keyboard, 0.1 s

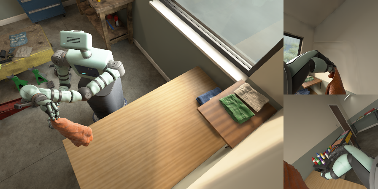R -570 1056 326, 71 14 -69, -70 0 -71, 43, tips 13 12 105, 18 67 105, 3 67 105. L -383 663 235, 49 36 -79, -75 65 -16, 0, tips 13 -39 105, 18 -45 106, 2 -40 104. Base. Camera 1342, 2 88 48, 100 -3 0

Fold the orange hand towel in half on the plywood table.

R> a1 L> a1 s1 B -1 3 1.0
